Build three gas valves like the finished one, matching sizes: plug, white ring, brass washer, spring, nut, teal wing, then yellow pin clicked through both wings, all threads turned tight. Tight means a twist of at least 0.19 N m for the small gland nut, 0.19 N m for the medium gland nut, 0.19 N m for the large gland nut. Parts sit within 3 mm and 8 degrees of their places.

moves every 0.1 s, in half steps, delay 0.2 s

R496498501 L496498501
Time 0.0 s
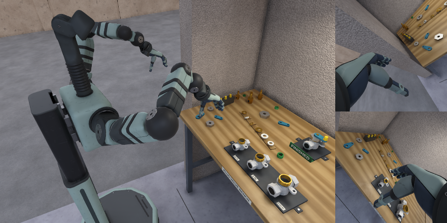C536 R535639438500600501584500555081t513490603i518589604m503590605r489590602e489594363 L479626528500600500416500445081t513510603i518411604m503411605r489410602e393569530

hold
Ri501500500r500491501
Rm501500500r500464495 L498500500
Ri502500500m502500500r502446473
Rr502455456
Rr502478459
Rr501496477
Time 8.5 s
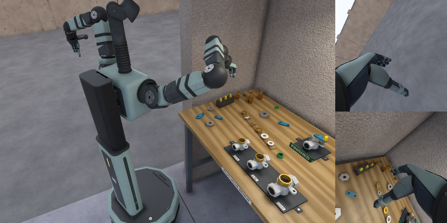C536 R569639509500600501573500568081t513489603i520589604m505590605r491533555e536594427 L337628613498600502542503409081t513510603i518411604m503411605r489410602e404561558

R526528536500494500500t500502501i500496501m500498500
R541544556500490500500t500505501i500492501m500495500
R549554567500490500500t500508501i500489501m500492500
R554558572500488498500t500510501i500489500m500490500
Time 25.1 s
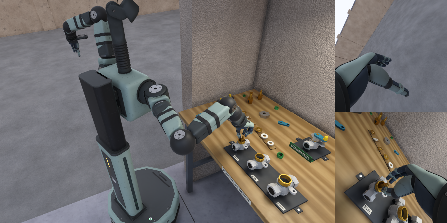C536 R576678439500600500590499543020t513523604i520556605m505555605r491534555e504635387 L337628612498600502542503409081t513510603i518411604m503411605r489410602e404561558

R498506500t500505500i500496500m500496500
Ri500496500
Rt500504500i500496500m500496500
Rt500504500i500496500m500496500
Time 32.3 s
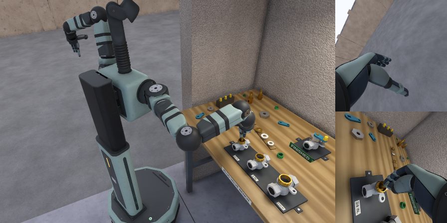C536 R577680440500600500550500587000t517536603i519544605m506545604r491536547e509633389 L337628612498600502542503409081t513510603i518411604m503411605r489410602e404561558

R498504498
R498506498
R500506498
R500510498
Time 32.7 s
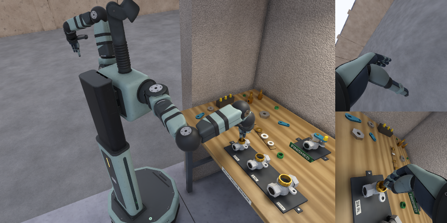C536 R577680440500600500550500587000t517537603i519544605m506545604r491536547e509633389 L337628612498600502542503409081t513510603i518411604m503411605r489410602e404561558

hold
R497510496t497507497i499497499m499498499r500500501
Rt496495500i500505500m500506501r500499504
Rt495486501i501511500m500511501r500500506
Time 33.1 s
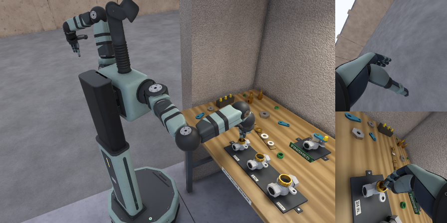C536 R577680440500600500550500587000t517537603i519545605m505545604r491536547e509633389 L337628613498600502542503409081t513510603i518411604m503411605r489410602e404561558

Rt495484502i501511500m500512502r500499505
Rt495483502m500510501r500499504
Rt498491501m500504501r500499503
R498498500t500498500m500501500
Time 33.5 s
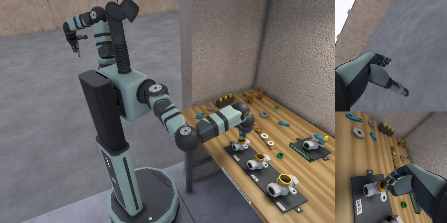C536 R577682439500600500550501587017t513525604i520555605m505555605r491535553e508633389 L337628612498600502542503409081t513510603i518411604m503411605r489410602e404561558

Rt500501500m500499500
hold
Rt500502500
hold
hold
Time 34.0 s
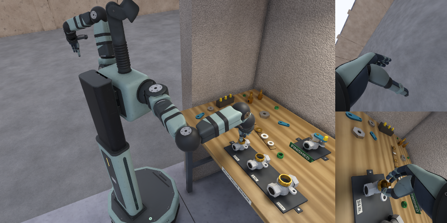C536 R577682439499600500550501587022t512522604i520557605m505557605r491534555e508633389 L337628612498600502542503409081t513510603i518411604m503411605r489410602e404561558

R498498500500490500500
R498498500502478500500
R500500500502472500500
R500500498500470498500
R500500498500468498500e522482513
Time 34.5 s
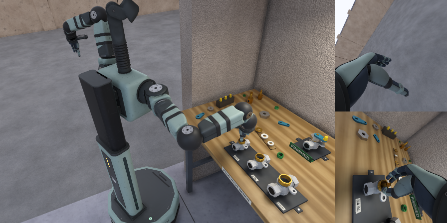C536 R577682439500600500538500592022t512522604i520557605m505557605r491534555e511632390 L337628612498600502542503409081t513510603i518411604m503411605r489410602e404561558

R500498498502470500500
R498498498500472500500e523476515
R498498500500474500500e522474513
R500500500500484500500e513474508
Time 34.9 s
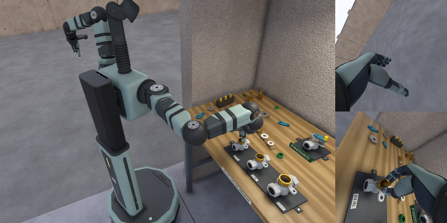C536 R577682439500600500517500599022t512522604i520557605m505557605r491534555e516629393 L337628612498600502542503409081t513510603i518411604m503411605r489410602e404561558

Re500472502
R498498498e494468501
Re492466499
Re492468499
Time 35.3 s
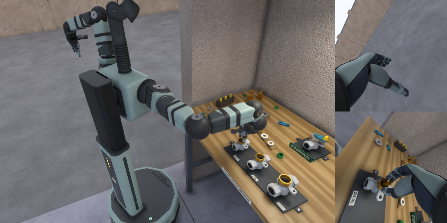C536 R577682439500600500510500600022t512522604i520557605m505557605r491534555e517622394 L337628612498600502542503409081t513510603i518411604m503411605r489410602e404561558

Re494468503
Re495464505
Re495466505
Re495464507
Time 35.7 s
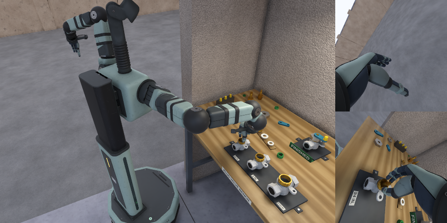C536 R577682439500600501510499600022t512522604i520557605m505557605r491534555e516615395 L337628612498600502542503409081t513510603i518411604m503411605r489410602e404561558

Re498464511
Re500466512
R498498500e500466512
Re500466514
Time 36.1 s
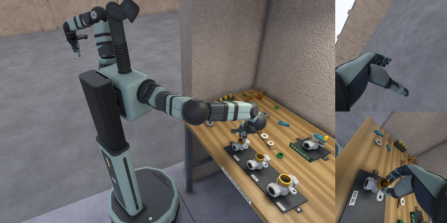C536 R577682439500600501509499600022t512522604i520557605m505557605r491534555e515608397 L337628612498600502542503409081t513510603i518411604m503411605r489410602e404561558

R500498498e501466516
Re503466520
Re505468521
R498498500500500498500e505470521
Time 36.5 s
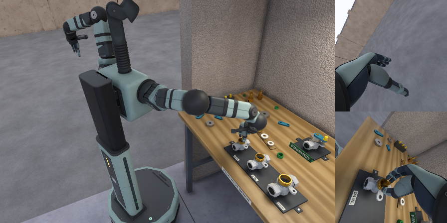C536 R577682439500600501509499600022t512522604i520557605m505557605r491534555e516600400 L337628612498600502542503409081t513510603i518411604m503411605r489410602e404561558

Re507472521
Re510474523
Re512476526
Re513478528
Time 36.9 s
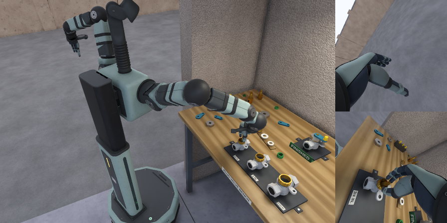C536 R577682439500600500509500600022t512522604i520557605m505557605r491534555e518594405 L337628613498600502542503409081t513510603i518411604m503411605r489410602e404560558

Re515480528
R500498500e515482528
Re517486528
Re517488530
